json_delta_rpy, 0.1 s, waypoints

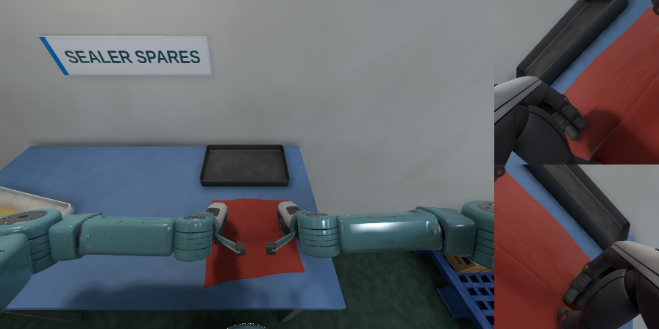R 409 -107 814, 0 0 -100, 100 9 0, 8, tips 16 30 122, 20 50 121, 5 57 123. L 406 77 815, 1 0 -100, -100 5 -1, 39, tips 15 -9 124, 21 -65 125, 4 -61 125. Base. Head 0 46. Camera 154 0 1347, 70 0 -72, 0 -100 0

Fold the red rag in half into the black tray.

{"right": {"position": {"x": 4.0, "y": 0.0, "z": -1.0}, "rotation": {"roll": 0.0, "pitch": -0.2, "yaw": -0.1}, "grip": 0.00, "thumb": {"thumb_x": 2.0, "thumb_y": 21.0, "thumb_z": -7.0}, "index": {"index_x": -1.0, "index_y": -13.0, "index_z": -4.0}, "middle": {"middle_x": 0.0, "middle_y": -9.0, "middle_z": -2.0}}, "left": {"position": {"x": 2.0, "y": 0.2, "z": -2.9}, "rotation": {"roll": 0.2, "pitch": 0.6, "yaw": -0.7}, "grip": 0.38, "thumb": {"thumb_x": 1.0, "thumb_y": -1.4, "thumb_z": 0.1}, "index": {"index_x": 0.0, "index_y": 0.4, "index_z": 0.6}, "middle": {"middle_x": 0.0, "middle_y": 4.2, "middle_z": 0.0}}, "base": {"forward": 0.1, "left": -0.5, "turn_left": 0.0}, "head": {"pan": 0.9, "tilt": 0.2}}
